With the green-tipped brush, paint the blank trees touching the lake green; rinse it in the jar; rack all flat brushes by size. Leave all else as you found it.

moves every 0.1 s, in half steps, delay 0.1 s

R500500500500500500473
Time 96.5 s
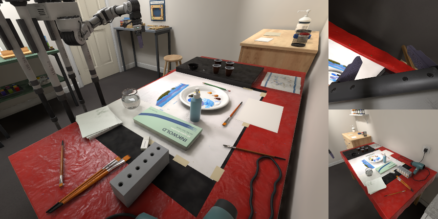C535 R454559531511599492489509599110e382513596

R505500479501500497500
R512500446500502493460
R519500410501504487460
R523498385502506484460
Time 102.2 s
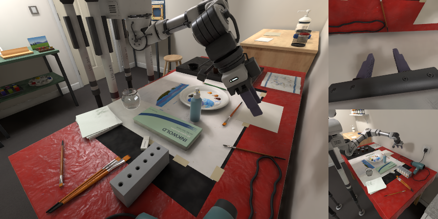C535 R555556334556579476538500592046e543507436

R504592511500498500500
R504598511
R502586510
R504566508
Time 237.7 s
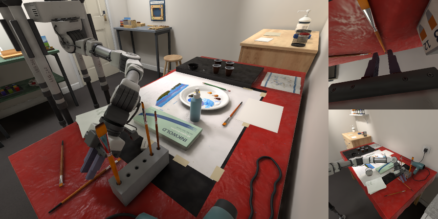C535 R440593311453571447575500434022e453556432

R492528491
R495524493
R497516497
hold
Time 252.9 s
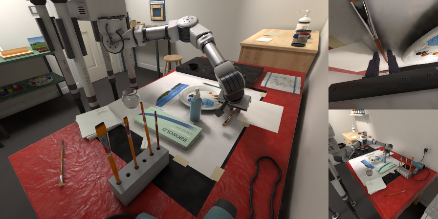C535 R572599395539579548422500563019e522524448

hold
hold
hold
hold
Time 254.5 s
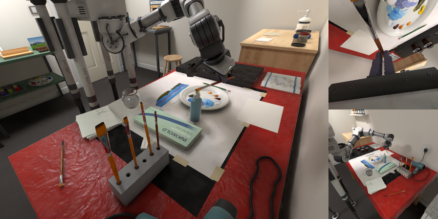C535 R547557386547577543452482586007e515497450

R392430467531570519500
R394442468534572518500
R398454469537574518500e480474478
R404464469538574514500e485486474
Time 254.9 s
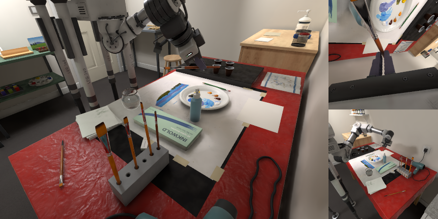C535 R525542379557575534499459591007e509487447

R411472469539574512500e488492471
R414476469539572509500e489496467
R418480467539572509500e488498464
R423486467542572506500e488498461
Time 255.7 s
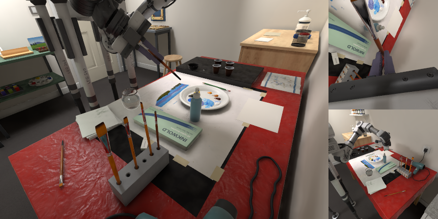C535 R489533365571570507569428507007e502484431

R441508461544572495500e482502462
R444514458543572492500
R448518456545572490500
R451520456543572489500
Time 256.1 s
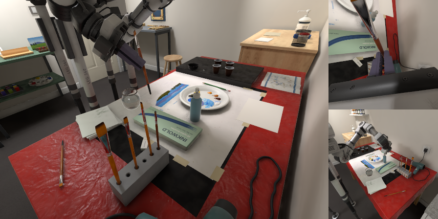C535 R479534358573567493559431459007e499484425

R453526453543572486500e492518462
R457534451541572485500e503540456
R462542449542570481500e501538459
R466548448541570477500e491522467
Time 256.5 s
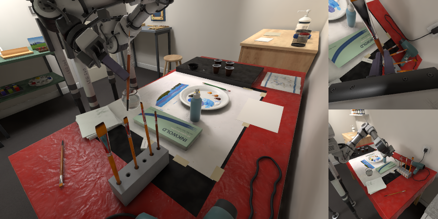C535 R468541347571565475516450415007e497490415

R468552445539570475500e498536465
R472556443539570475500e504542467
R475558445536566476500e502538473
R476552451533562476500e502542476
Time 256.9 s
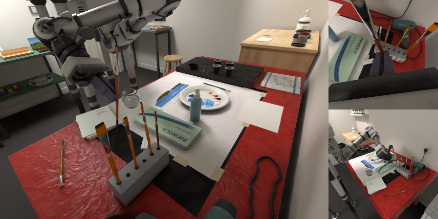C535 R463550337567563461471473408007e497495410

R478540461527550481500e507540482
R485532472520538485500
R493516484512520492500
R497506495
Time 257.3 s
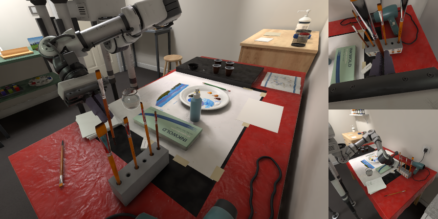C535 R459560328560562449436499423007e497502406

hold
hold
hold
hold
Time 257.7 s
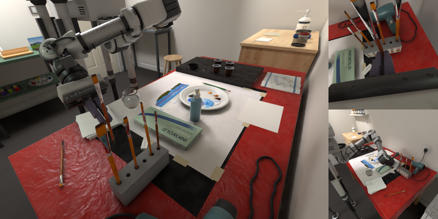C535 R458560328559563450435500424007e497502406

hold
R497500500
hold
hold
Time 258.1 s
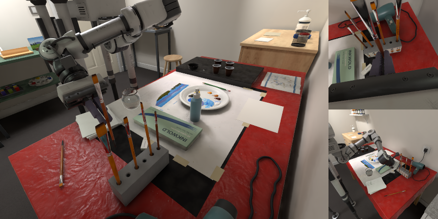C535 R458560328559563450436499424007e497502405

hold
R511500478
R521500453
R529500438500502500500
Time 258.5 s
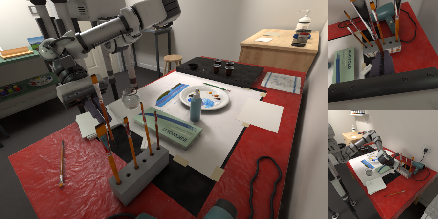C535 R459560325559563450436499423007e497502405

R529500438
R535500443
R541502448
R539504460
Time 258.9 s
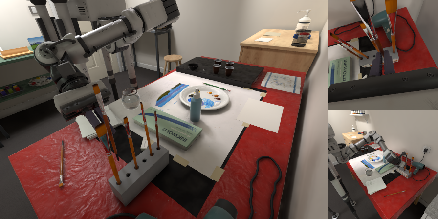C535 R465560314559563449435500424007e496504403

R529506472
R516512484
R505520494
R501526498
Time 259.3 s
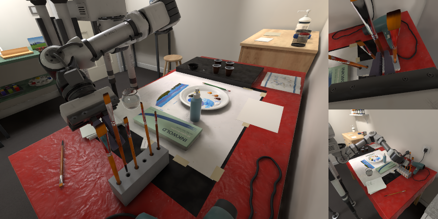C535 R471561308559563449435500424007e497505403

R499530502
R499538502
R500542500e505530491
R500542500e505532491
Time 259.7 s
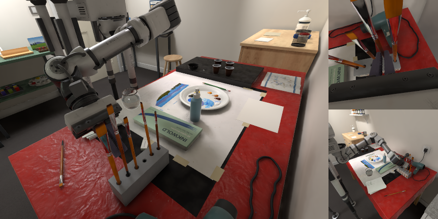C535 R471569308559563449435499424007e497510401

R500536500e502522494
R500522500
R500508500
hold
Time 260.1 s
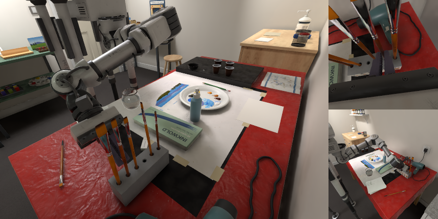C535 R471575308559563449435500424007e497513400

hold
R500500500500500500510
R500500500500500500507
hold
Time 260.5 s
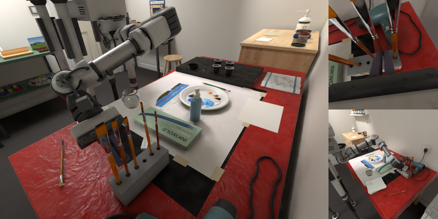C535 R471575308559563449435499424007e497513400

hold
hold
hold
R487494513
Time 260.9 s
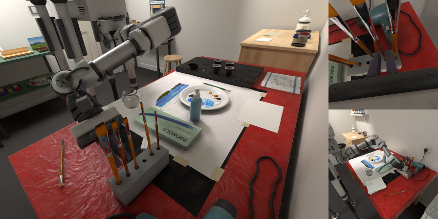C535 R471575308559563449435499424014e497513400

R465486533
R442476548502500501506
R429472553506500505500
R426470545522502514531
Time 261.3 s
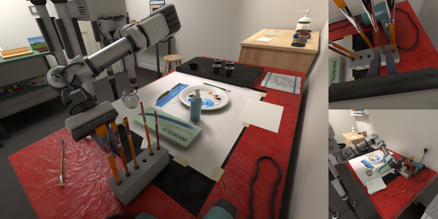C535 R463571315558563449435499424014e495510400

R424470528543506526500
R422476513560508537522e475510471
R418486507568512544500e468528460
R418500507569514548500e460542451
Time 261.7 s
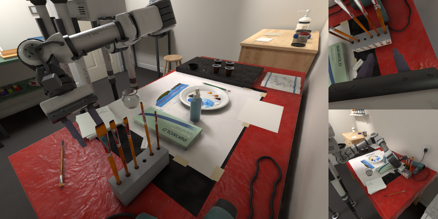C535 R447566320542586471431510428046e490510394

R418510507568514549500e453546450
R417520509567514551500e443538450
R417528509563514553500e438532453
R420534508559514554500e435540453
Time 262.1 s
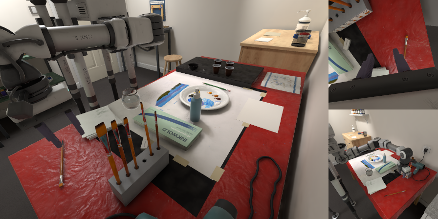C535 R431568322507599514419514442046e479518384

R425544508556512552500e431556455
R435546506547510547500e434558460
R448542503536508538500
R467528501522504524500
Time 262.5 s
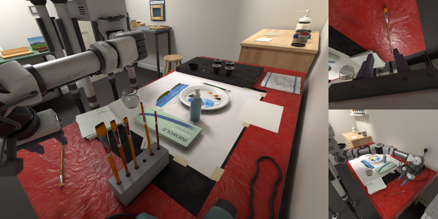C535 R417576323480587546412505452046e469527377

R486516501509502511500
hold
R502500501500500500500
hold
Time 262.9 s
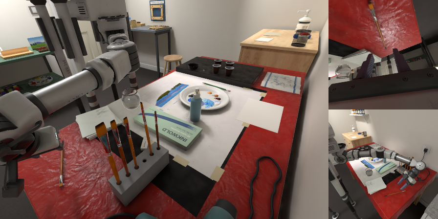C535 R413580323472579555411499455046e463532375

R496514507500500500488
R488538524500498500500
R482558537501498498477
R478566542501498498500
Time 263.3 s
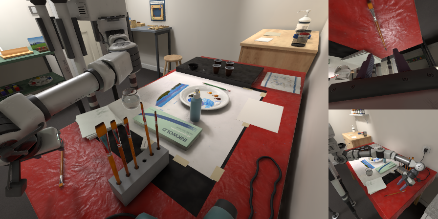C535 R412585326471579555411500454046e467536376

R480560536500498500480
R487548528
R493538518
R494532510
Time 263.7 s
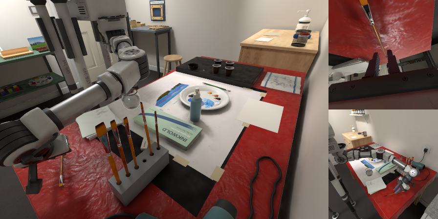C535 R408596333471579555412500453020e471541378

R495524506
R497512503
hold
R500504500500500500480
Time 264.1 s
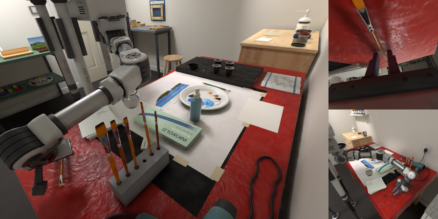C535 R408599334471579554412500453020e471543379

hold
hold
hold
hold
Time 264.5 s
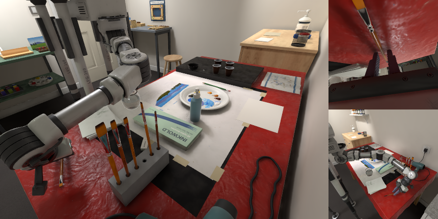C535 R408599334471579555412500453017e471543379

hold
hold
hold
hold
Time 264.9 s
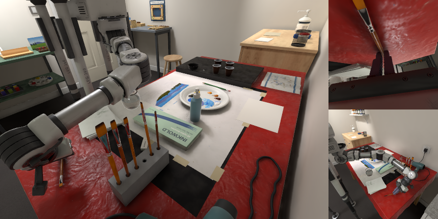C535 R408599334471579555412500453006e471543379

hold
R499482502
R502458501498498499500
R513436500494498492500e519448505
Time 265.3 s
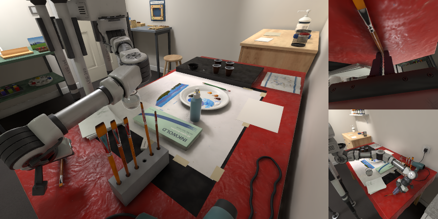C535 R408599334471579555412500453006e471542379

R527428502486498486500
R553422502472494471500
R577416505459492458500
R597418506449488449500
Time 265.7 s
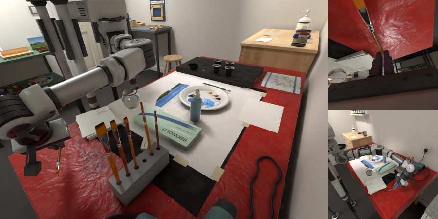C535 R413585334479587545413504451006e478530382

R605424505443488447500
R610434506440486447500e555394580
R610442506437486447500e558442574
R608452505436486449500e559472570
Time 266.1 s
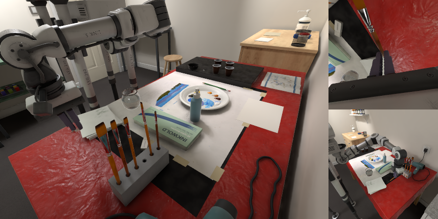C535 R436568336516599502423514438006e493503400

R607460506435488450500e557494566
R603470505436490454500e545488564
R594482506440490460500e540500555
R574492505450492469500e533516538
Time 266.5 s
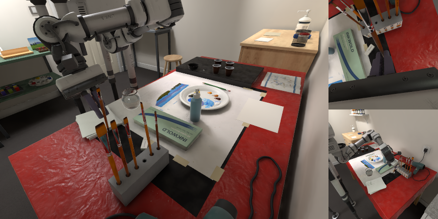C535 R455561337544583467432508428006e501502410

R553498505462496476500e523518525
R529502503480498486500
R510500501
hold
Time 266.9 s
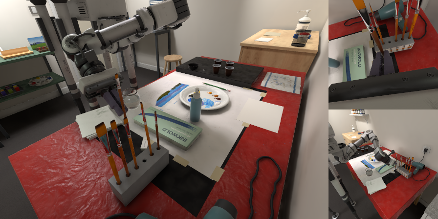C535 R467560338559563449435499424006e506504417

R500500500500500500500
hold
R503500497
R511502478
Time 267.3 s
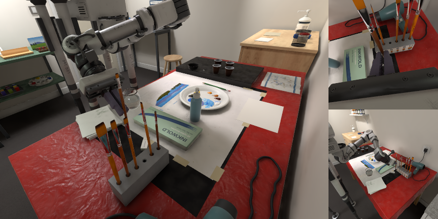C535 R467560338559562449435499424006e506504417

R522502456
R528502442
R530502439
R535502443
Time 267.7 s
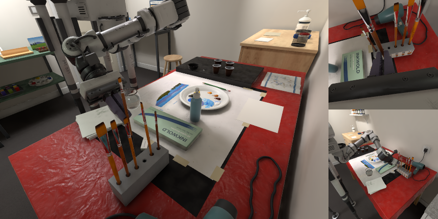C535 R471560331560562449435500424006e506505415

R541502448
R538504461
R527508473
R514514486e507516501
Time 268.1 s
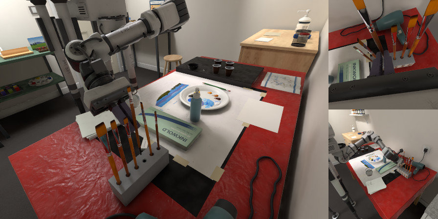C535 R479561320559563449435500424006e505506414

R507520495
R501526498
R500530500
R500536500
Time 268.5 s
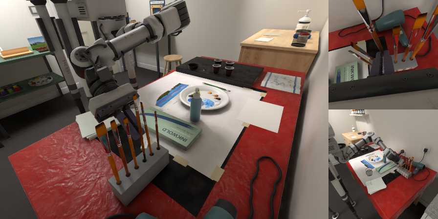C535 R481565319559562449435499424006e506510413

R500542500
R497542500
R497536500
R500520500
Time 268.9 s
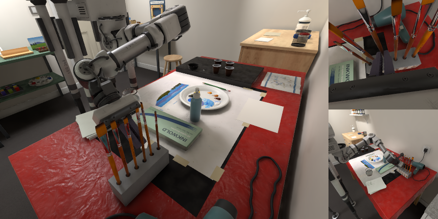C535 R481573319559562449435499424006e506514411

R502508501
hold
hold
R500500500500500500510
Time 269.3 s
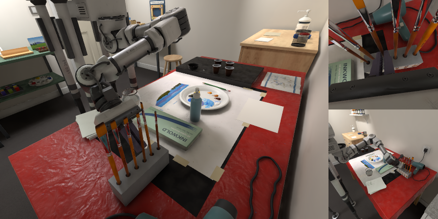C535 R481575319559562449435500424006e506514411

R500500500500500500507
hold
hold
R496498502
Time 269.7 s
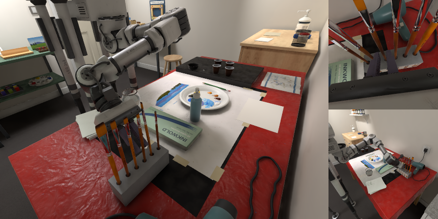C535 R481575319559562449435500424013e506514411

R482492516
R463484532
R446478546
R439474554500500500524e491484495
